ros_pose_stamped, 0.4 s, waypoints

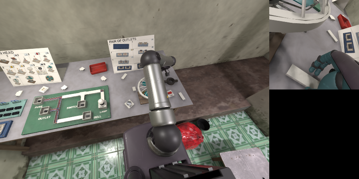R 582 -141 847, 0 0 -100, 24 97 0, 33, tips 15 22 124, 24 70 126, 6 71 125, -10 40 66, -22 39 59. Base. Camera 13 139 1608, 54 -11 -84, -20 -98 0
pose: {position: {x: 0.5817, y: -0.1414, z: 0.8467}, orientation: {x: 0.122, y: 0.993, z: 0.000, w: 0.001}}
gripper: {position: 0.0327}
thumb: {thumb_x: 0.0151, thumb_y: 0.0225, thumb_z: 0.1245}
index: {index_x: 0.0241, index_y: 0.0695, index_z: 0.1259}
middle: {middle_x: 0.0062, middle_y: 0.0708, middle_z: 0.1253}
ring: {ring_x: -0.0101, ring_y: 0.0401, ring_z: 0.0660}
little: {little_x: -0.0216, little_y: 0.0389, little_z: 0.0595}
base: {forward: 0.0000, left: 0.0000, turn_left: 0.000}

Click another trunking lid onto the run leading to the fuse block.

pose: {position: {x: 0.5817, y: -0.1414, z: 0.8327}, orientation: {x: 0.122, y: 0.993, z: 0.000, w: 0.002}}
gripper: {position: 0.0090}
thumb: {thumb_x: 0.0152, thumb_y: 0.0266, thumb_z: 0.1245}
index: {index_x: 0.0241, index_y: 0.0612, index_z: 0.1259}
middle: {middle_x: 0.0061, middle_y: 0.0628, middle_z: 0.1253}
ring: {ring_x: -0.0102, ring_y: 0.0411, ring_z: 0.0655}
little: {little_x: -0.0214, little_y: 0.0389, little_z: 0.0595}
base: {forward: 0.0000, left: -0.0002, turn_left: 0.000}
